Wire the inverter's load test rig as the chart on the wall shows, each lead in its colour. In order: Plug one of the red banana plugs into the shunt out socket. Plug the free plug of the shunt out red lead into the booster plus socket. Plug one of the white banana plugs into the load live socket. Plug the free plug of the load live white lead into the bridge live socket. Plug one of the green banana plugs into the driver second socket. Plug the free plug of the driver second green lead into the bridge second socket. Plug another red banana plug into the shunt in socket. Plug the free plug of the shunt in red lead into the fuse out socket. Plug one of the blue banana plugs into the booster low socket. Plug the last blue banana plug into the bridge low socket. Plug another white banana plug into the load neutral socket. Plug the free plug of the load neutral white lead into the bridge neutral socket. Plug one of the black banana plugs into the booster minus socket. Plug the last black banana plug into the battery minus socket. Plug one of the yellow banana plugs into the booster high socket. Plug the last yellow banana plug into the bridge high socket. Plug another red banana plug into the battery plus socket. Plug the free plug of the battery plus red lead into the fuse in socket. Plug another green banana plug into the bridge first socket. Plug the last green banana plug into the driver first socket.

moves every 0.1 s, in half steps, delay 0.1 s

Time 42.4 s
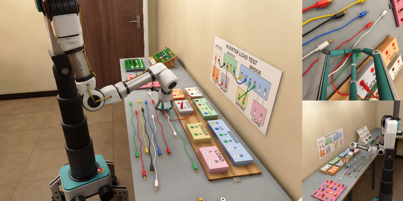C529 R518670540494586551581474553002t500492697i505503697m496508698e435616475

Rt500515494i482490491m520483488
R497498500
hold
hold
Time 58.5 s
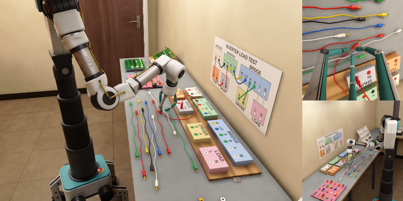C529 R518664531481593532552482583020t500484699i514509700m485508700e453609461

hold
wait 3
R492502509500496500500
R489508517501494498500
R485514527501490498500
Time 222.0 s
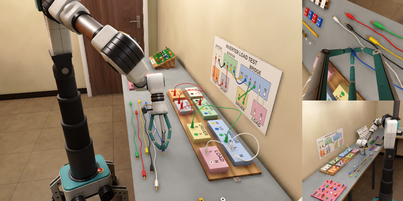C529 R514664447509586449485551585007t500490697i509504698m491504698e482548415

R501472506t500510497i478493491m521492491
R507444511501504498500t500508497i480494492m519494492
R513406516508512494500t500506498i482495493m518495493
R519374524516524487500t500505499i483496494m517495494
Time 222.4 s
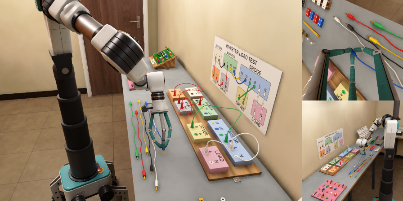C529 R515661448509586449485551585008t500490698i509504698m491505698e481546414

R527356530527536481500t500504499i484496494m516495494
R535356542533546476500m515496494
R551372558539554472500t500503499i484497494
R567396576540556471500
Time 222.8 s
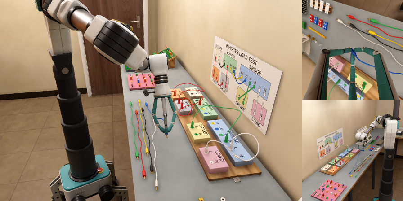C529 R519642452509590458503542591009t500489698i509505698m490506698e478536408

R579426592541558469500
R589452603541558469500e524496518
R592470608543558471500t500502499m516496494
R595480611543558471500i485497495
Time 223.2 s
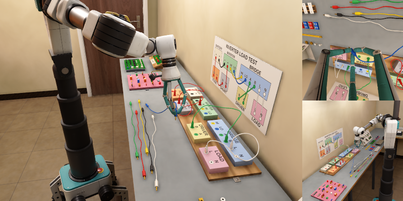C529 R530629466514596475536518591009t500489698i509505698m490506698e478532408

R594484612543556471500
R594486612541556469500t500502500
R592488611541556469500i484497494
R591488612543558468500i483497494m516496494
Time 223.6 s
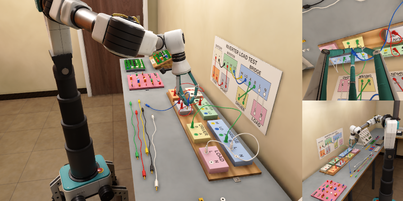C529 R544627482522597489561495579009t500489698i509505699m490506698e484535414

R591494612543558468500
R590502614543556468500i484497494m516497494
R585530607541556469500
R576560600541554469500
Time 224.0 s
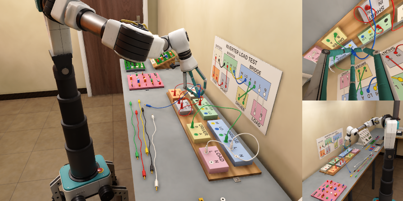C529 R562626502538592502580466549009t500489698i509505699m490506698e490542422

R555590575535546474500
R534606549528536479500t500507497i487492495m513492495e498576546
R517602527517522486500e493560533
R507590514
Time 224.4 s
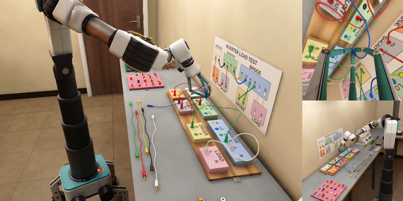C529 R573634515551586507583449522009t500489698i509505699m491506698e493554432

R501572508505504497500t500507498
R501556506
R499538504501500498500
R499528502
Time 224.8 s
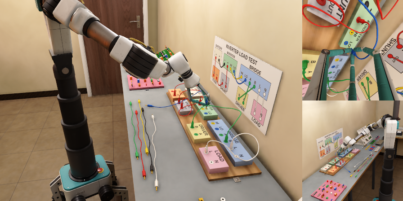C529 R575648518555583508582444513008t500489698i510504699m490505698e492561436

hold
hold
hold
hold
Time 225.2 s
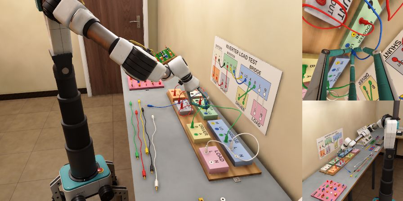C529 R576653518555583509582444513008t500489698i510504699m490505698e492563437

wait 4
R496502502503504503500
R496506502505506504500
R497508503505508507500
R499508502
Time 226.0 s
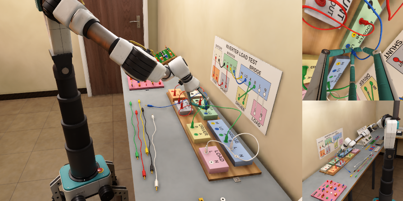C529 R576654518555583509583445510008t500489698i510504699m490505698e492563437

R500508500
R501508498502502501500
R500508500
R499506502500502503500
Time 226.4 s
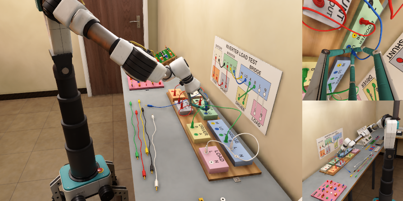C529 R576656518553584509584446508008t500489698i510504699m490505698e492564438

R500504503497502516500
R504500501493500530500
R509496502493500543500
R510494503492500548500
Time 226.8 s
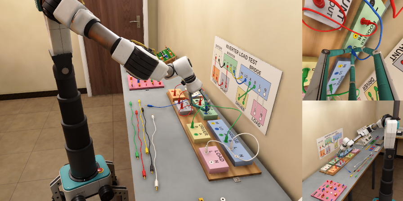C529 R576657518545589507588454508008t500490698i510504699m490505698e493564441

R505494504495500537500
R499494504496500523500
R496496502
hold
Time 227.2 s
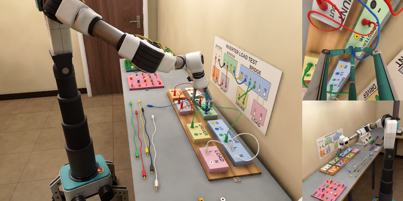C529 R576657518528596504596472509007t500490698i509504699m491505698e499560447

hold
hold
R497498500t500509497i482492493m517491494
R497502500t500519492i470485485m529484486
R497506500t500527488i462480478m537479479
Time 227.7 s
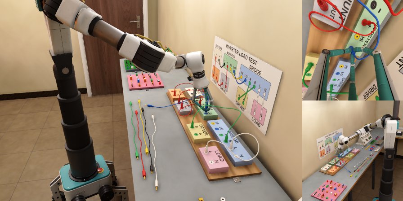C529 R576657518527596504596473509007t500490698i509504699m491505698e499560448

R496514502t500527487i461479477m538479478
R497522500t500526488e501504506
R497528500
R497528500
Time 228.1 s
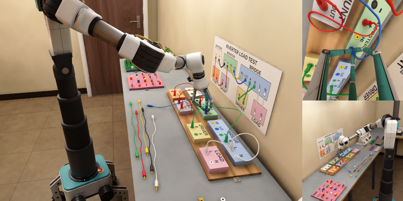C529 R576658518527596504596473509005t500493696i509504698m492505698e499561449

R496532499
R497530500
hold
R497522500
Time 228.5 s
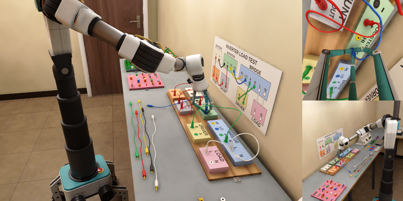C529 R576660518528596504596472509005t500493696i509504698m492505698e499561449

hold
hold
R497512500t500521491i465481481m533480482
R497504500t500508498i481490492m518489492
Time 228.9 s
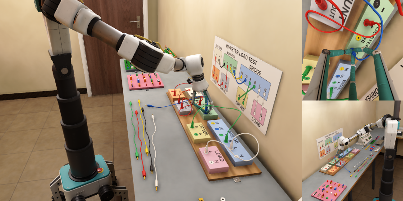C529 R576660518528596504595472509005t500493696i509504698m492506698e499561450

R497498500t500493503i501501500m499500500
R497496500t500488503i508505501m492504501
Rt500487503i509506501m491505501
Ri508506501m491504501
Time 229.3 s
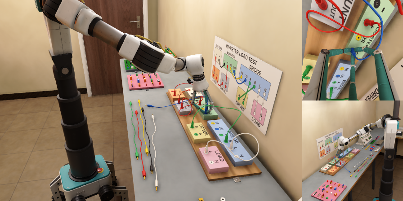C529 R576661518527596504596473509017t500484698i513507699m488508699e499561449

R496492502t500496502i503502501m497501501
Rt500498501i499500500
hold
Rm501500500
R497494500m501500500
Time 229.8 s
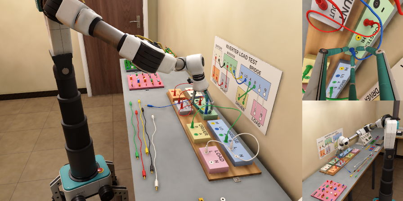C529 R576660518527596504596473509027t500480700i517510699m482510700e499561449

R497482500
R497466500t500501500
R497444500
R497430500
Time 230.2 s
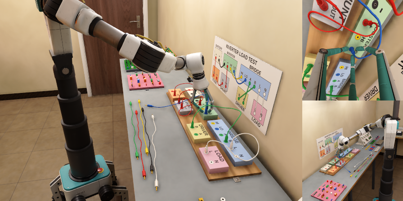C529 R576658518527596504596473509026t500480700i517510699m483510700e499560448

R497422500
R497424503
R499434502
R496448502e505474491
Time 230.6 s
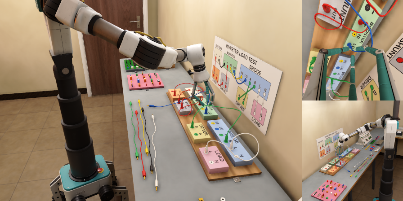C529 R576647518527596504596472509026t500480700i516509699m483510700e500556445

R497466500
R497480500
hold
hold
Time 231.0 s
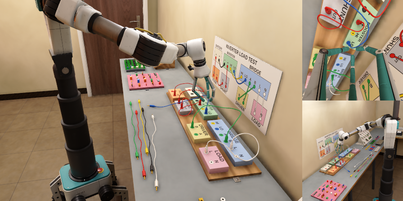C529 R576642518527596504596473509026t500480700i516510699m483510700e500553444

hold
hold
hold
hold
hold
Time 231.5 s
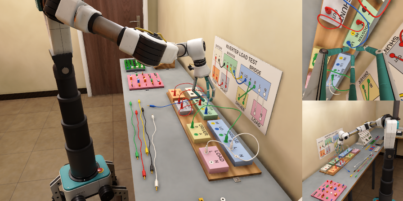C529 R576641518527596504596473509026t500480700i516510699m483510700e500553444

R492474504
R485452508500498500500
R463428519502490501500
R438424531502480504500
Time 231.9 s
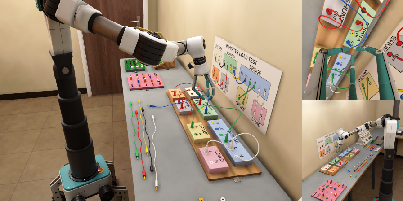C529 R575638518527596504596473510026t500480700i516510699m483510700e500552444

R422444537502462507500
R420470537502446510500
R425498537503434513500
R429512535503428513500
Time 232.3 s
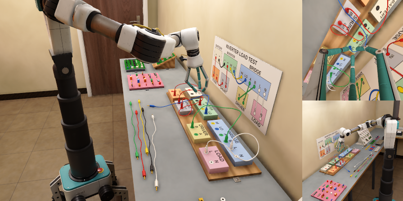C529 R564630524522597510593476528026t500480700i516510699m483510700e500548440

R429522535503426515500
R428526536503426515500e503498503
R425528539503426515500e507500511
R423530542504426514500
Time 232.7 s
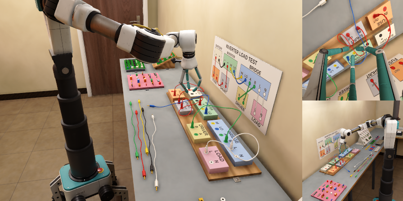C529 R553634530509598518576481562026t500480700i516510699m483510700e499548439

R416532545504426514500
R412536546504426514500
R404540550504426514500
R399544556501426514500
